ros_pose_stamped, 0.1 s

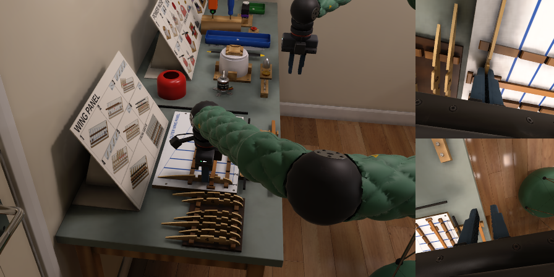R 658 -259 167, 0 1 -100, -98 -21 0, 21. L 821 191 21, 0 0 -100, 21 -98 0, 3. Camera 536 1076 878, 24 -75 -61, -95 -32 2
right_pose: {position: {x: 0.6585, y: -0.2592, z: 0.1674}, orientation: {x: -0.776, y: 0.630, z: 0.002, w: 0.003}}
right_gripper: {position: 0.0208}
left_pose: {position: {x: 0.8207, y: 0.1914, z: 0.0205}, orientation: {x: 0.995, y: 0.103, z: -0.001, w: 0.001}}
left_gripper: {position: 0.0028}

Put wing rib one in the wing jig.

right_pose: {position: {x: 0.6581, y: -0.2595, z: 0.1677}, orientation: {x: -0.776, y: 0.630, z: 0.002, w: 0.003}}
left_pose: {position: {x: 0.8204, y: 0.1914, z: 0.0212}, orientation: {x: 0.995, y: 0.103, z: 0.001, w: 0.001}}
left_gripper: {position: 0.0004}
